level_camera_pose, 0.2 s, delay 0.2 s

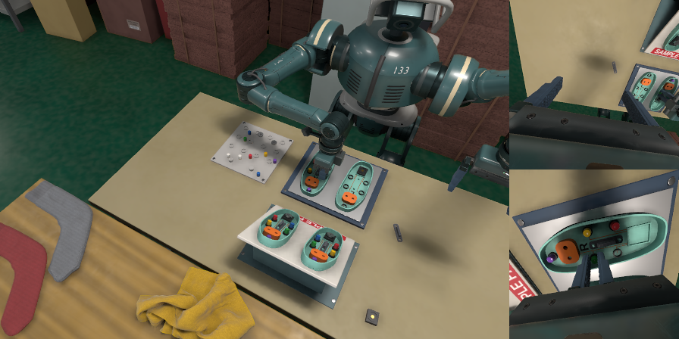R 212 862 688, 1 100 1, 49 -1 87, 14. L 487 627 433, 0 100 1, -86 -1 52, 110. Base. Camera 897, -1 77 63, 100 1 0
R553716422501600501549499587014 L622657358500600501414499552110 B500500500

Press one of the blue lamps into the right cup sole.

R553713422501600500549499587014
